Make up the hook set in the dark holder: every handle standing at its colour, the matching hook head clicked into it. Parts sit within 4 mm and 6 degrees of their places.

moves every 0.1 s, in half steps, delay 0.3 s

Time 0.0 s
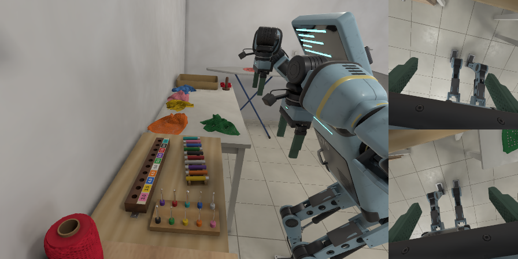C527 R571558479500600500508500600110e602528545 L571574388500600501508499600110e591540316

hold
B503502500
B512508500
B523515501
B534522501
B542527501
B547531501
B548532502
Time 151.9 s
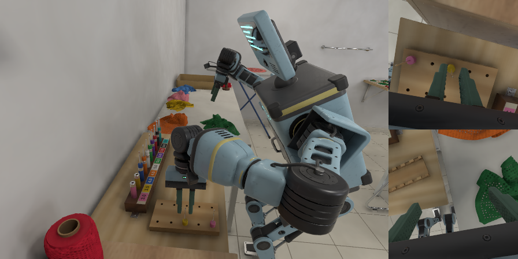C527 R528583526474597502507500600110e566560591 L498620365499597475400500505021e555563325

L500508500500500500479
L500502500
hold
hold
L500496500
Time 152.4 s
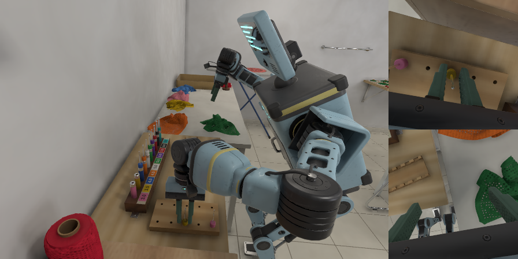C527 R528583526474597502507500600110e566560591 L498628364499597474400500505020e554566325

L500472500
L499444502500504500500
L493418507500520500500
L484404513501540498500e497464508
L467414524499558497500e488462514
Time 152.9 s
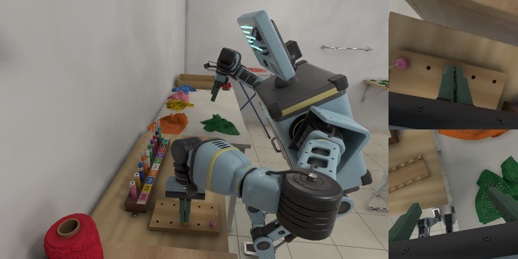C527 R527583526474597502507500600110e566560591 L498625364498597474400500505002e554565325

L454432534500570500500e480470520
L443460544500574500500e472480525
L434480550500576500500
L429494554500578500500
L429500554500576500500
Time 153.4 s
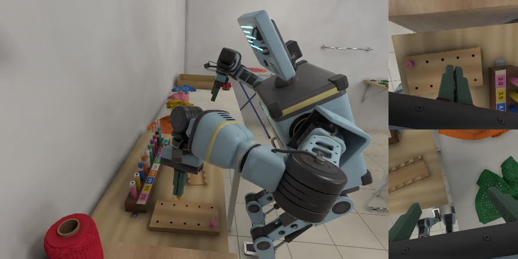C527 R528583526474597502507500600110e566560591 L491603370488597477411500546002e552557327

L429502554500576500500
L429500556500576500500
L425500559500570500500e454496551
L424502560500560500500
L435504551500538500500
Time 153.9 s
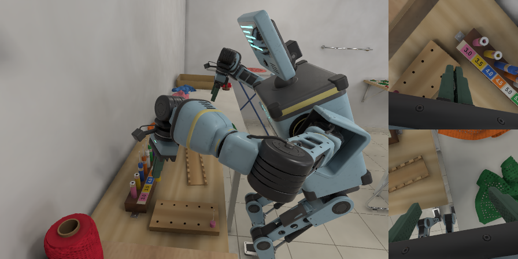C527 R528583526474597502507500600110e566559591 L473601384476597490463501593002e542556337

L453506536500516500500
L476504518
hold
L500500500
hold
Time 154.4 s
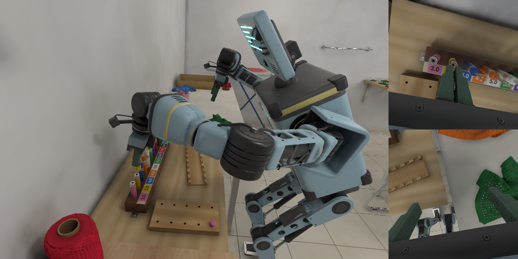C527 R527583526474597502507500600110e566560591 L455602398475597501507501600002e530556351

hold
L499508497
L499514494
L498514496
L498512499
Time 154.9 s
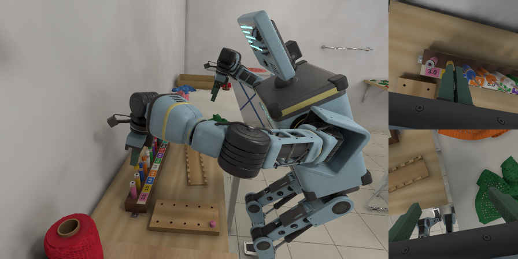C527 R528583526474597502507500600110e566560591 L454602399475597501507501600002e529556352

L500514500
L500518500
L500524500
L500534500
L500538500
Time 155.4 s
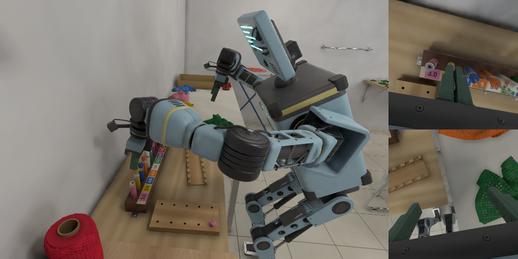C527 R528583526474597502507500600110e566560591 L453606398474597501507501600002e529558352

L499542497
L499540497499500497500
L499532497
L499518497
L499504497
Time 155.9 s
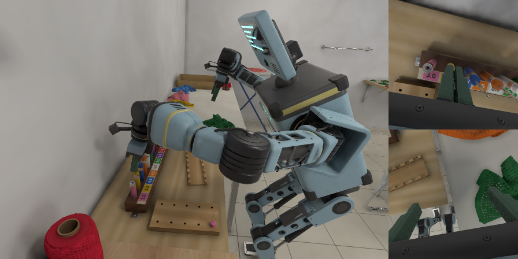C527 R528583526474596502507500600110e566560591 L453608399473596501507501600002e529559351

L499496497
L501490498
L501488498
hold
hold
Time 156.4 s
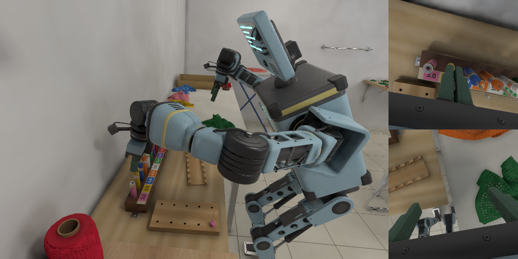C527 R527583526474597502507500600110e566560591 L453608398474597501507500600002e529559351

hold
hold
L500506500
L500512500500500500519
L498512499
hold
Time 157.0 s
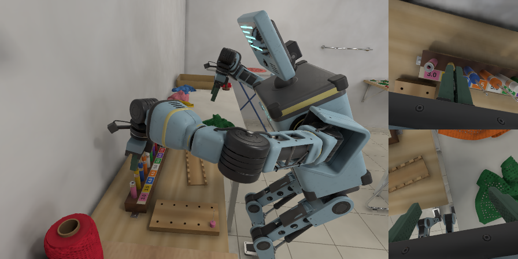C527 R528583526474597502507500600110e566560591 L453606398474597502507500600002e529558351

L500502500
L504500501
L527496499
L553490492500496500500e526486464
L579488478499480502500
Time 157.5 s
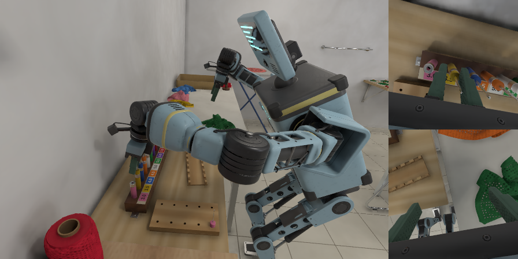C527 R528583526474597502507500600110e566560591 L453608398474597502507500600021e529559351

L595494462499462502500
L593504453500442500500
L581506450501428498500
L574508453501422498500
L574508453500420500500e533500472
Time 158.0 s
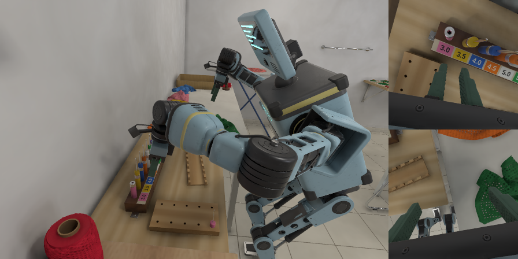C527 R528583526474597502507500600110e566559592 L472606392474596496487501599021e538557340

L574508453500422500500e535498473
L576508454500422500500e534504474
L576508454500422500500e536506474
L576508454500424500500
L581508453500432500500
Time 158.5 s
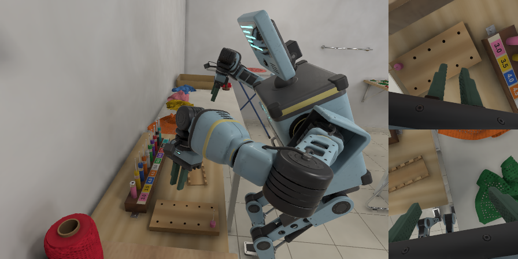C527 R528583526474597502507500600110e566560591 L493609379483597480424500565021e549558330

L584508452500444500500
L570508460500464500500
L548506471499484497500
L523504487
hold
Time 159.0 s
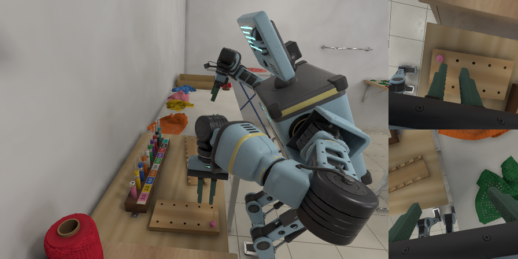C527 R528583526474597502507500600110e566560591 L515611366497597474400499509021e563562320

hold
hold
hold
hold
L500520500
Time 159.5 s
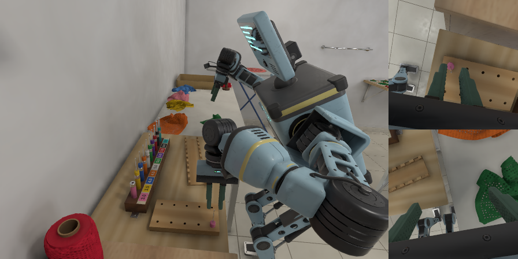C527 R528583526474597502507500600110e566560591 L519611363499597474400500505021e568564318

L501542498
L499558497
L498560499
L500550500e500506500
L500532500
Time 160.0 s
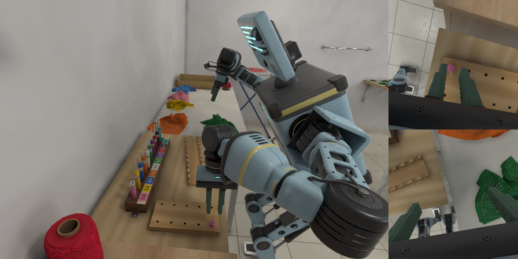C527 R528583526474597502507500600110e566560591 L519617363499597474400501505021e568566317

L500518500
L500510500499500502479
hold
hold
hold
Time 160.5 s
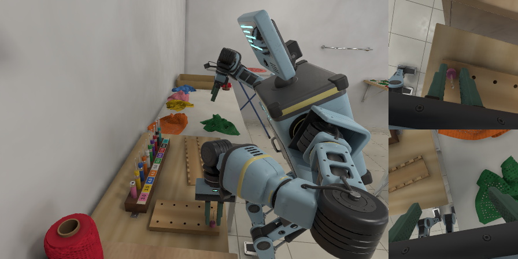C527 R528583526474597502507500600110e566559591 L519628363499597474400500505020e568568317

L500494500
L500470500
L499442502501504498500
L487412506501518498500
L472396510500534500500
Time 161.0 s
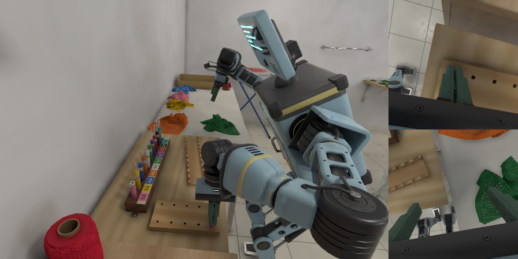C527 R528583526474597502507500600110e566559591 L519627363499596474400500505002e568568317

L446410520500554500500e472460517
L421436529500572500500
L403464534500580500500
L396490537500580500500
L393500539500580500500
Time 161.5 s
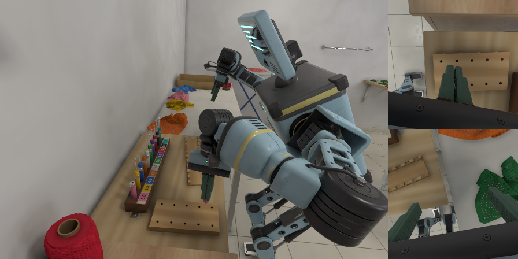C527 R528583526474597502507500600110e566559591 L510604366490597476407500537002e565561319

L393502539500582500500
L394502541500582500500e451494537
L394502541502578501500e450490544
L392502541502568501500
L393504539501554503500
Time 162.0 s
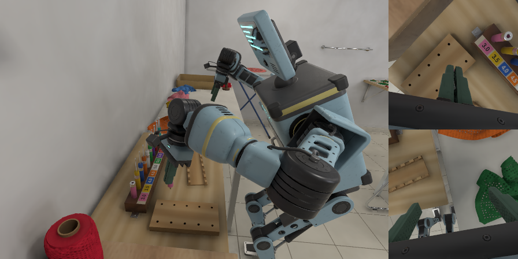C527 R528583526474597502507500600110e566559591 L482601377477597489459501591002e551557328

L411506533499534502500
L438508521499514502500
L467506510
hold
hold
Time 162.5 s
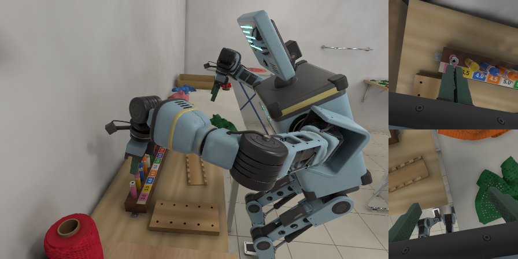C527 R527583526474597502507500600110e566559591 L455601388475597501507500600002e535556344

L500502500
hold
L498508499
L499516497
L499516497
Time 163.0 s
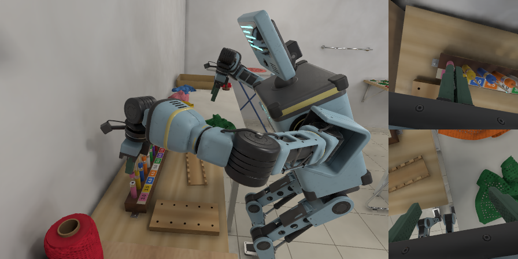C527 R528583526474597502507500600110e566560591 L453602388474597502507500600002e533557347

L501514498
L500514500
L500516500
L500524500
L500536500
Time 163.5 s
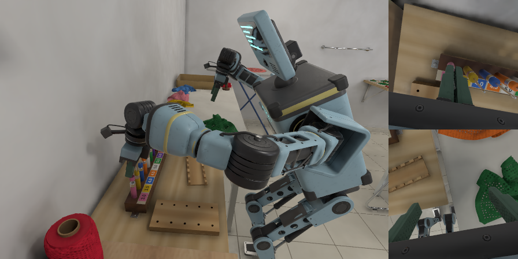C527 R528583526474597502507500600110e566560591 L453605388474597501507500600002e532558346

L498538499
L499542497
L498538499
L498534499
L498520499
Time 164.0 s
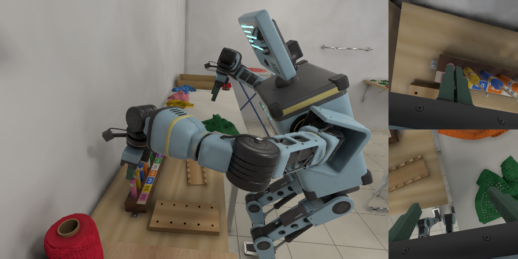C527 R528583526474596502507500600110e566559591 L453608388473596502507500600002e533560346

L499506497
L499498497
L501492498
L502490501
hold
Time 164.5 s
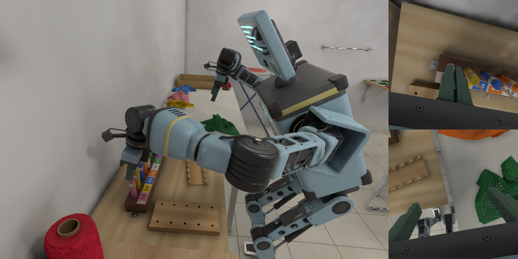C527 R527583526474597502507500600110e566560591 L452608388474596502507500600002e533560346

hold
hold
L500506500
L500510500500500500519
L500508500
hold
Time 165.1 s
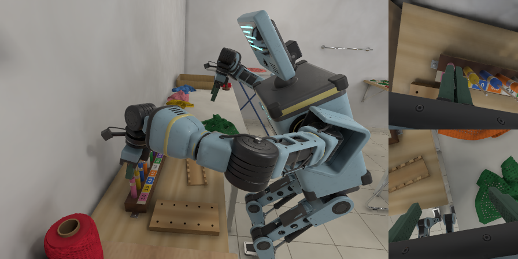C527 R527583526474597502507500600110e566559591 L453607388474596502507500600002e533559346

hold
L506498499
L527492499e517486482
L553482496500500500540e529484467
L578464494500500500540
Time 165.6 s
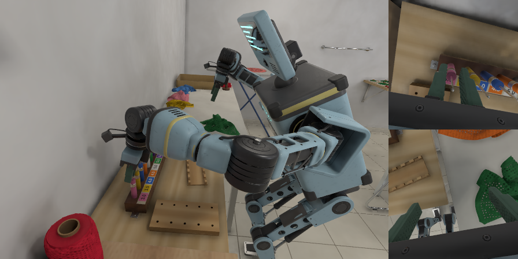C527 R528583526474597502507500600110e566560591 L453608388474596502507500600021e533560346

L595446493501500498540
L598438493501500498540
L588438493500500500540
L568450495500500500540
L547466497
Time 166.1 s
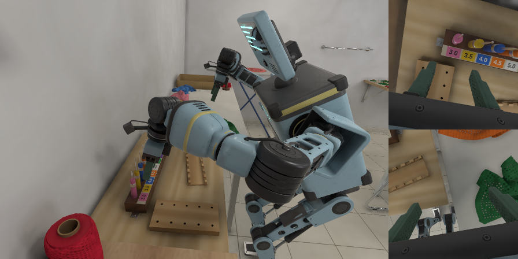C527 R528583526474597502507500600110e566560591 L472599387474596502507500600062e542557336

L524484499
L507496500
hold
hold
hold
